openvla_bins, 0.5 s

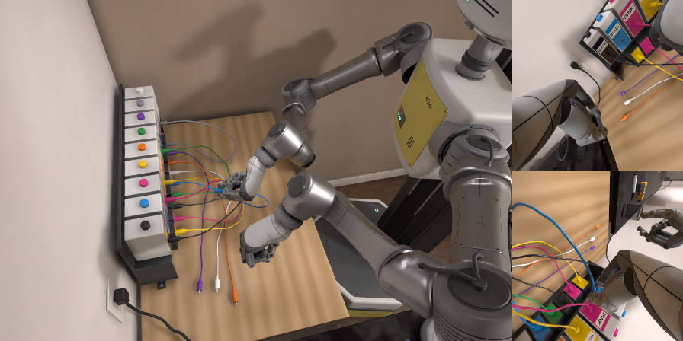R -95 57 942, -88 17 44, 3 95 -32, 1, tips 16 38 134, 17 61 136, 7 48 68, -11 46 60. L 6 216 807, 2 79 61, 97 -16 18, 12, tips 15 -31 134, 16 -70 136, 6 -47 80, -11 -43 71. Base. Camera 966, 4 -61 -79

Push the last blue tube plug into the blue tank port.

66 175 113 137 114 101 0 128 128 128 128 128 128 128 128 128 128 128 128 128 128 128 128 128 128 28 128 128 128 128 128 128 128 128 128 128 128 128 128 128 128
